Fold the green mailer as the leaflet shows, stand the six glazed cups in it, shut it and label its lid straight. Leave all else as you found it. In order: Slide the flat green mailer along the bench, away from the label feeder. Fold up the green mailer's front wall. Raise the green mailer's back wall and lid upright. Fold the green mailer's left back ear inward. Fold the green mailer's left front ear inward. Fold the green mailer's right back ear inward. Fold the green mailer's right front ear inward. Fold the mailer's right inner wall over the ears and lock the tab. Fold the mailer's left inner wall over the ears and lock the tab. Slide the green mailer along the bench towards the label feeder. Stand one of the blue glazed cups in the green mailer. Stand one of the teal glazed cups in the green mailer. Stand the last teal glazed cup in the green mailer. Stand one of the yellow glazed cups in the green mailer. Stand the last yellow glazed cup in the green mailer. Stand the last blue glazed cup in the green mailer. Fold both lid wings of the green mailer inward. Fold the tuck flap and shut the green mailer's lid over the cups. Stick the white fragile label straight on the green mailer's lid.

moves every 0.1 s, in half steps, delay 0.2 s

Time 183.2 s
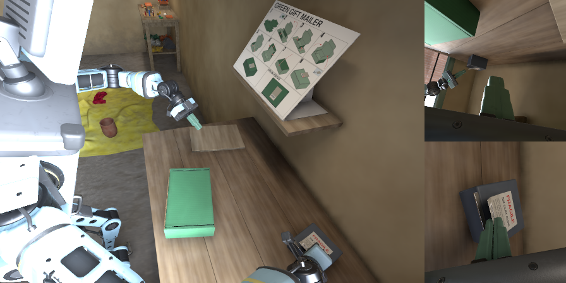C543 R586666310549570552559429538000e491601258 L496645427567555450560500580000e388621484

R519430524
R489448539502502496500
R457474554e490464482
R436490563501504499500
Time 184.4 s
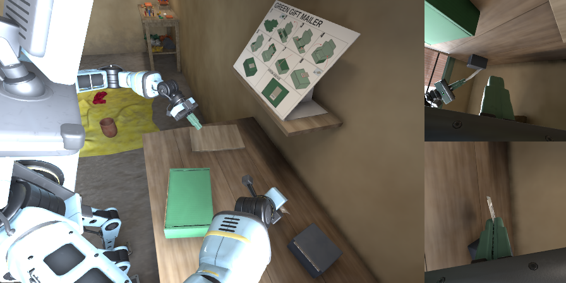C543 R562649342555566551558426533000e489588255 L496645427567554450560499580000e388622483

R425498572503504497500
R424500571501504499500
R424500571501504499500
R424500571500504497500e528502564
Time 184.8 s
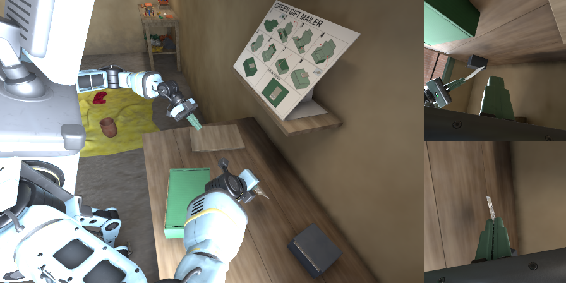C543 R546649357557564551558424531000e493590260 L496646427567555450560500580000e388622483

R425500570500504497500e527500572
R424498571501504499500e526502576
R424502571501504499500e524508586
R424500571501504499500e520506595
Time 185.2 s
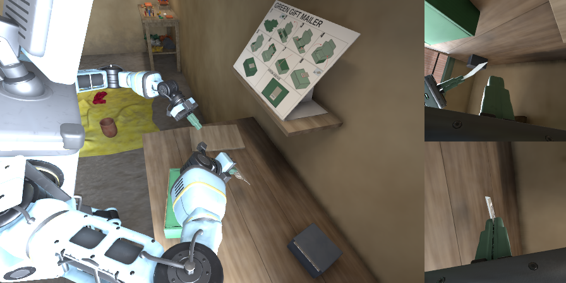C543 R528649374561563549557423528000e498591272 L496645427567555450560500580000e388622483

R425500570501504499500e514496603
R428500573500504497500e508494611
R431500576502504496500e501502612
R442508582e492512611
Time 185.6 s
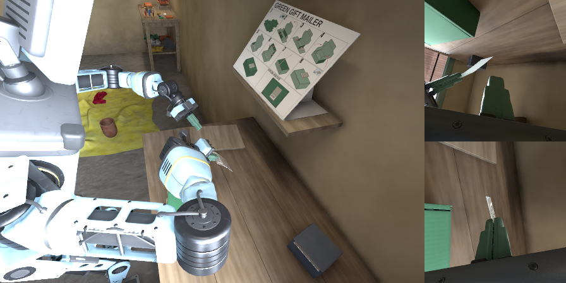C543 R514649388562562548557422526000e503592292 L496646427567555450560500580000e388622483

R457510590500502497500
R474510567500500497500
R488502529
hold
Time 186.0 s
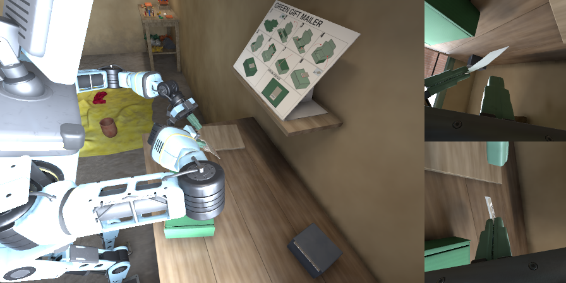C543 R501650408565560547556420524000e501594317 L496646427567555450560500580000e388622483

hold
hold
hold
B499500498
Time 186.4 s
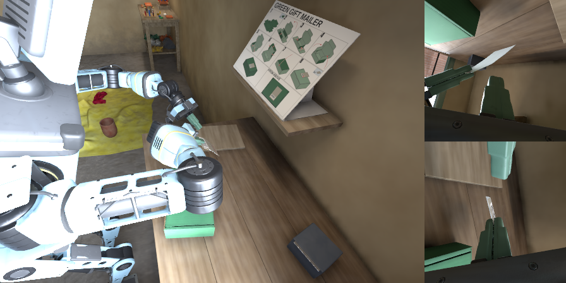C543 R500650409565559547555420524000e501595320 L496645427567555450560500580000e388622483

B494501488
B486503471
B477506454
B471507442
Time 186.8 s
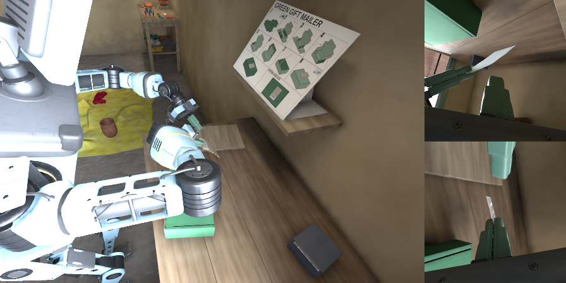C543 R500651406566559545556420523000e499594318 L497646424566555448562500579000e389622483

R496498498 B468508435
B468508435
B471508440
B476506452
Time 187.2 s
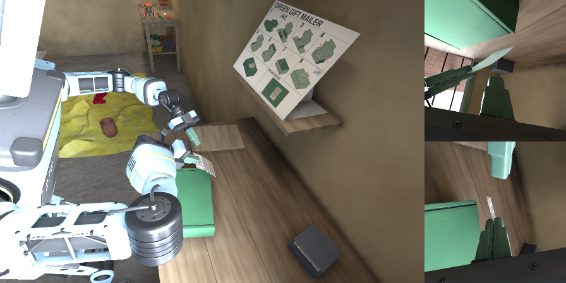C543 R496650384573559535558420514000e482594296 L496645402558555439573500568000e399622476

B484504468
B493501486
hold
hold
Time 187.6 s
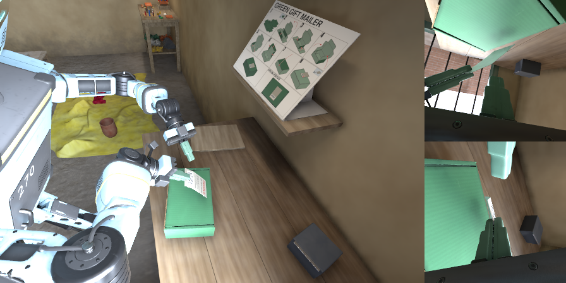C543 R489650363577559524560420505000e462595279 L491645381548555431582499557000e407622469

hold
hold
hold
hold
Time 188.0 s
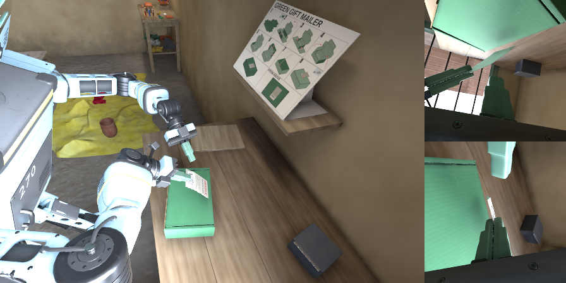C543 R490650363577559524560420505000e462595278 L492646381548555431582500557000e407622469

hold
R500516494
R499532490 L502506496
R492538491 L515536478507500505500
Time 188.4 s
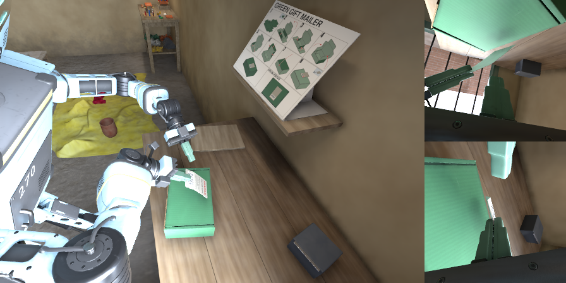C543 R490650363577559524560420505000e462595278 L492646381548555431582500557000e407622469

R483534493 L531568459511500509500
R478532496 L535580450512500511500
R475534496 L530582449512498508500
R477534499 L518572451507498505500
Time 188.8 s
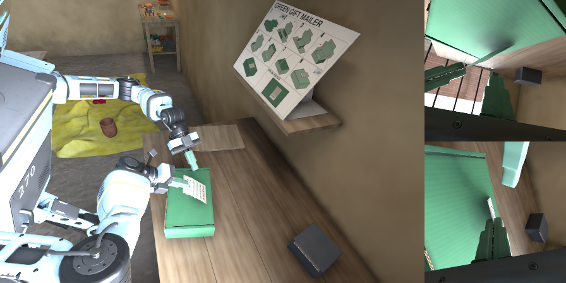C543 R488658361577559524560420505000e462599278 L496655375545560434582500557000e412624464

R482536498 L509562457
R486538499 L503550473
R489538499e498518510 L500534492
R494524500 L500518500
